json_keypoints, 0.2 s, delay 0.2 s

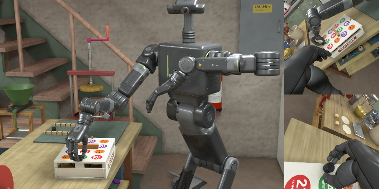R 629 -77 102, 0 0 -100, 97 23 0, 29, tips 15 25 124, 23 69 126, 6 69 126, -10 40 66, -21 40 59. L 347 149 291, 0 0 -100, -57 82 0, 96, tips 15 12 123, 21 -106 124, 4 -106 125, -13 -107 122, -28 -104 102. Base. Camera 1541 1223 740, -69 -69 -23, -71 71 -2
{"right": {"points": [628.3, -76.9, 222.1, 604.9, -83.1, 102.0, 652.5, -71.7, 102.1], "thumb": [15.4, 24.8, 124.5], "index": [23.4, 68.5, 125.6], "middle": [6.0, 69.0, 125.8], "ring": [-10.1, 40.2, 65.8], "little": [-21.1, 39.5, 59.5]}, "left": {"points": [347.3, 149.4, 411.4, 314.1, 196.9, 291.4, 380.3, 101.7, 291.4], "thumb": [15.0, 12.0, 123.1], "index": [21.1, -105.7, 124.2], "middle": [4.0, -106.2, 125.3], "ring": [-12.6, -106.9, 121.5], "little": [-28.2, -104.4, 102.2]}, "base": [0.0, 0.0, 0.000]}

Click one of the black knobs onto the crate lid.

{"right": {"points": [628.2, -76.8, 222.1, 611.7, -81.4, 102.1, 645.7, -73.3, 102.2], "thumb": [15.5, 31.1, 124.5], "index": [23.4, 59.7, 125.7], "middle": [6.0, 60.2, 125.8], "ring": [-10.2, 40.1, 65.8], "little": [-21.2, 39.4, 59.2]}, "left": {"points": [347.4, 149.3, 411.3, 314.3, 196.9, 291.3, 380.5, 101.7, 291.3]}, "base": [0.1, 0.1, 0.000]}
